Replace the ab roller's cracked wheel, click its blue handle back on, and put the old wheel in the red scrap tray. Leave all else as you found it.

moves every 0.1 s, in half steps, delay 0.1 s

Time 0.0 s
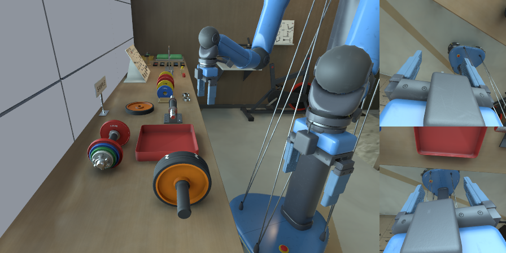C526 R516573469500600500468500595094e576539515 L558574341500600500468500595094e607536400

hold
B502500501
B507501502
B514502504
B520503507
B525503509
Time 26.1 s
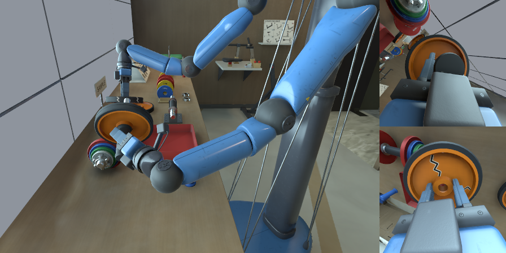C526 R423591510503595469461529587046e499548517 L447577398434495575456422456036e555555387

R486592551535500505500
R488594540534500505500
R492594526527500505500
R494584515518498504500
R500560506510498503500
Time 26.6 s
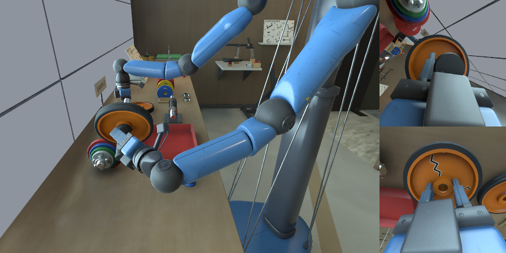C526 R419617522501600497461503592046e497547515 L447577398434495575456422456036e555555387

R502536499505500502520
R501516497
hold
R500498500
hold
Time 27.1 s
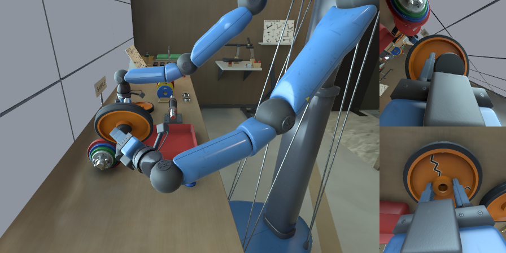C526 R419624522500600500461500592053e497547514 L447577398434495575456422456036e555555387

R502500499
hold
hold
hold
R501474502
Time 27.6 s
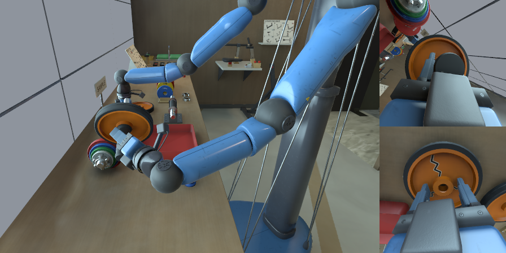C526 R419624522500600500461500592066e497547514 L447577398434495575456422456036e555555387

R501448508498504501500
R505438528499516504500
R511440549500528506500
R512448566501534508500
R512460572501536508500
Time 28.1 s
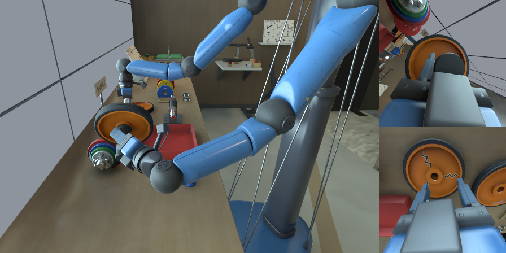C526 R421609531495600501478498598066e503551518 L447577398434495575456422456036e555555387

R511468575499536509500
R510474577499536509500
R513480580501536508500
R515484580501536508500
R513490580501536508500
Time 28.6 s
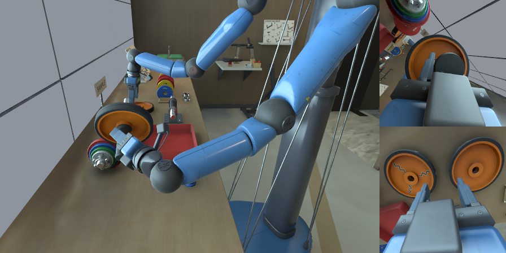C526 R424602553487599503513498599066e507553526 L447577398434495575456422456036e555555387

R513496580501536508500
R513508580501534510500
R512520572501532508500
R509530552500524506500
R505532528501514504500
